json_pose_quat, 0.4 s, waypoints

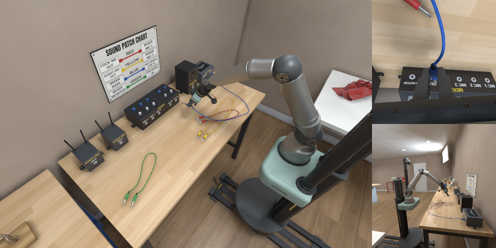R 645 129 119, 49 13 -86, -26 97 0, 12. Base. Camera 130 800 878, 42 -52 -74, -77 -63 1
{"arm": {"position": [0.645, 0.129, 0.119], "rotation": [0.259, -0.125, 0.957, 0.035], "gripper": 0.012}, "base": [0.000, 0.000, 0.000]}

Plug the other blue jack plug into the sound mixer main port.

{"arm": {"position": [0.714, 0.143, 0.051], "rotation": [0.264, -0.005, 0.965, 0.000], "gripper": 0.000}}
